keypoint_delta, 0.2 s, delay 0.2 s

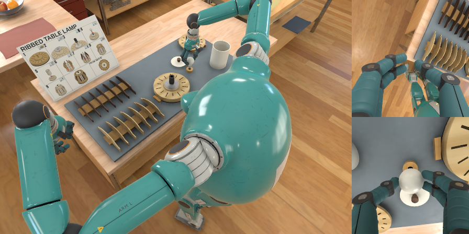R 103 854 1015, 0 100 0, -81 1 -59, 37, tips 0 -27 145, 12 27 146, -12 27 147. L -342 658 376, -9 96 28, 41 -22 89, 12, tips 0 15 146, 12 -14 147, -12 -14 147. Base. Camera 953, 2 81 59, 100 -2 0

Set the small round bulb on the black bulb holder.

R470450460468501502539500488t500511497i500493498m500492498 L500500500498501495502499503t500500500i500500500m500500500
